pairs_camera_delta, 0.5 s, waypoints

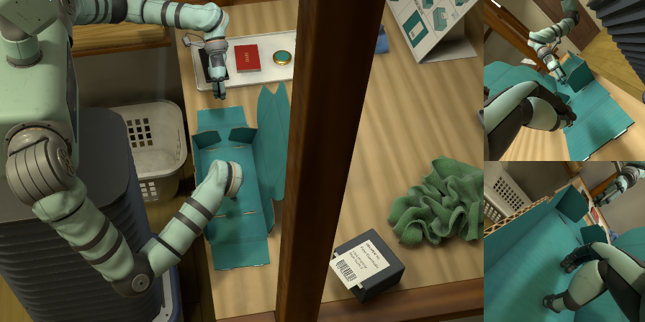R -19 67 1548, 18 59 78, 1 -80 60, 49, tips 13 8 104, 18 70 105, 3 70 105. L -65 -181 1664, 5 77 64, -18 -62 76, 0, tips 8 -39 104, 19 -39 104, 3 -46 106. Base. Camera 2082, -1 -61 -79

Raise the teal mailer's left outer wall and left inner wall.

R: position x=+1 y=+6 z=+7 rotation rx=+0.6 ry=-0.2 rz=-0.1 grip=-15 thumb thumb_x=+2 thumb_y=+5 thumb_z=+0 index index_x=+0 index_y=-1 index_z=+1 middle middle_x=+0 middle_y=+0 middle_z=+0 | L: position x=+1 y=+0 z=+0 rotation rx=+0.0 ry=+0.0 rz=+0.0 grip=+51 thumb thumb_x=-1 thumb_y=+45 thumb_z=+0 index index_x=-4 index_y=-46 index_z=+0 middle middle_x=+2 middle_y=+10 middle_z=-41 | base forward=+0 left=+0 turn_left=+0.0
